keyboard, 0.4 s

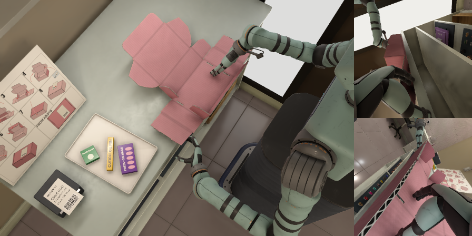R 216 1329 803, -25 95 21, -72 -4 -70, 81, tips 12 -11 103, 17 86 105, 4 89 105. L 49 1347 452, -75 43 50, -47 19 -86, 65, tips 13 0 104, 18 -78 105, 4 -79 105. Base. Camera 2162, 2 92 39, 100 -2 0

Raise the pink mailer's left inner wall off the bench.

R> x10 L> d13 r52 w16 i9 e5 l27 x1 middle -1 1 -1
